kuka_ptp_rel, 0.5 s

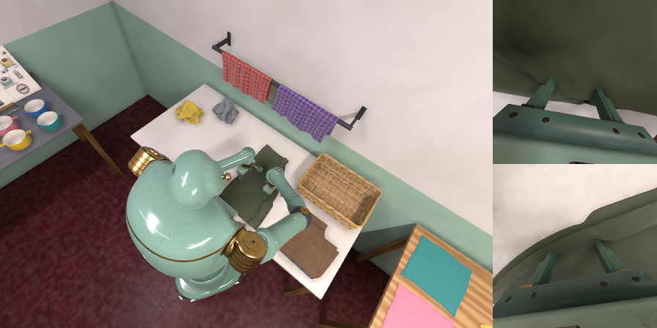R joints 66 18 -97 73 90 -80 -6, 469 -96 26, 1 0 -100, -100 0 -1, 75. L joints 29 -4 -25 72 48 -120 -24, 465 85 25, 0 0 -100, -100 0 0, 73. Torso joints 399. Base. Camera -99 -302 1288, 42 29 -86, 64 -77 6

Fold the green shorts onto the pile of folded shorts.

R: PTP_REL {A1 -0.38, A2 -0.28, A3 0.07, A4 -0.79, A5 -0.28, A6 0.39, A7 -0.55}
L: PTP_REL {A1 0.11, A2 0.18, A3 -0.36, A4 -0.79, A5 -0.35, A6 1.21, A7 -0.49}
